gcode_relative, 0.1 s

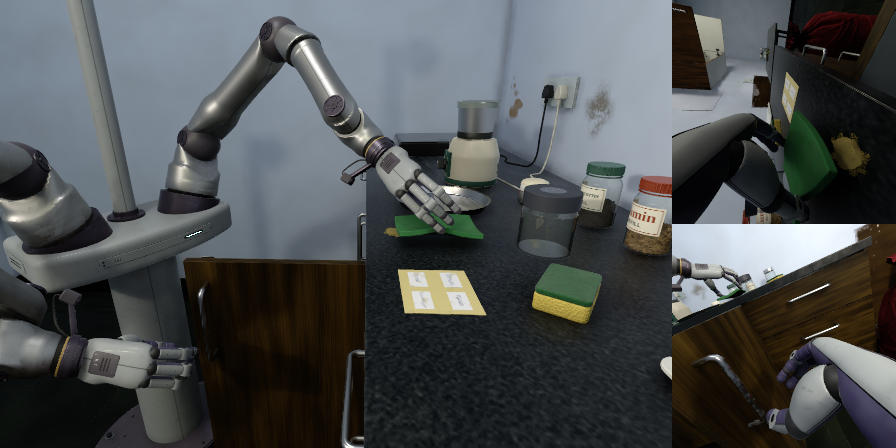R 392 -146 674, -12 84 -53, 99 15 2, 40, tips 17 24 137, 25 80 138, 6 80 138, -14 80 134. L 712 230 890, 64 38 -67, -57 82 -8, 84, tips 17 -4 139, 27 -104 139, 5 -107 138, -17 -105 134. Camera 972 -436 1129, -56 75 -34, 81 59 -2

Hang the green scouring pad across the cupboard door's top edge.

T1 G91 G1 X0.0 Y0.0 Z0.0 A0.0 B0.0 C0.0 S39.9
T2 G91 G1 X0.3 Y-0.5 Z1.0 A0.0 B0.0 C0.0 S82.2
T2 M100 (index) 0.1 1.4 -0.2
